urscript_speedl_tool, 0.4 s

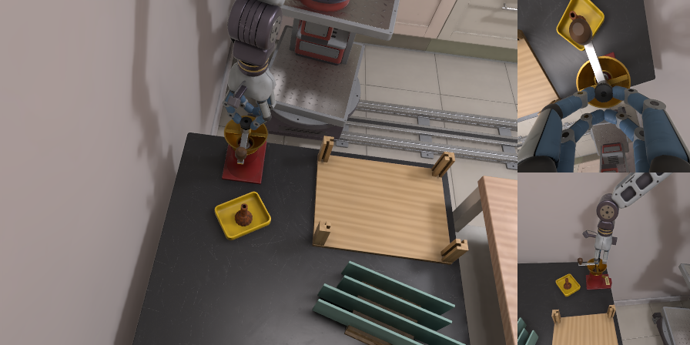R 22 744 607, 0 100 -1, -91 0 42, 20, tips 18 -18 147, 18 18 146, -18 6 142, -18 -5 142. Base. Camera 929, 5 85 52, 100 -6 0

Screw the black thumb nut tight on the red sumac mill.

speedl(in_tool([0.017, -0.037, 0.001, -0.01, -0.01, 2.25]), a=5)
rq_move(244)
set_thumb([0.000, 0.000, 0.000])
set_index([0.000, 0.000, 0.000])
set_middle([0.000, 0.000, 0.000])
set_ring([0.000, 0.000, 0.000])
set_base([0.000, 0.000, 0.000])
